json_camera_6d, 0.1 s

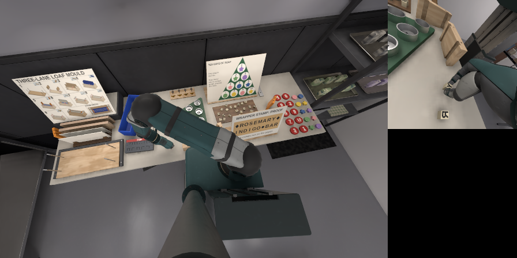R -164 110 885, 3 27 96, 86 49 -16, 2, tips 15 35 124, 16 59 125, 7 45 63. Base. Head -3 68. Camera 893, 0 -37 -93
{"arm": {"position": [-0.164, 0.110, 0.885], "rotation": [0.514, -0.830, 0.217, 0.858, 0.488, -0.162], "gripper": 0.002, "thumb": [0.015, 0.035, 0.124], "index": [0.016, 0.059, 0.125], "middle": [0.007, 0.045, 0.063]}, "base": [0.000, 0.000, 0.000], "head": [-0.046, 1.187]}

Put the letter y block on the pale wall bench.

{"arm": {"position": [-0.164, 0.112, 0.893], "rotation": [0.517, -0.827, 0.220, 0.856, 0.492, -0.161], "gripper": 0.000, "thumb": [0.016, 0.044, 0.121], "index": [0.017, 0.049, 0.122], "middle": [0.007, 0.044, 0.064]}, "base": [0.000, 0.000, 0.000], "head": [-0.047, 1.187]}
